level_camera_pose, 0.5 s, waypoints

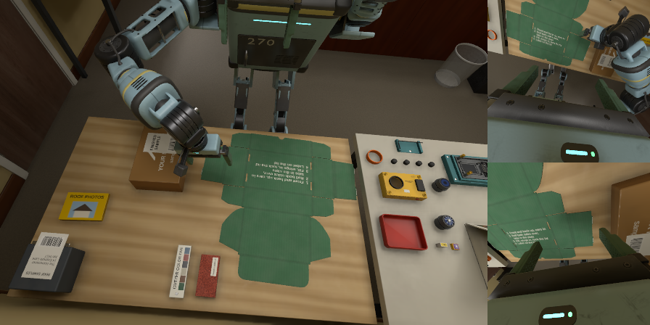R -66 651 355, 22 97 9, -97 21 11, 110. L 40 312 443, 0 100 -9, -100 0 4, 110. Base. Camera 805, 5 88 47, 100 -5 0
R483663339522597509403521511110 L510578361500600491400500504110 B500500500

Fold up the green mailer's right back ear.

R487663331501600500401501513110
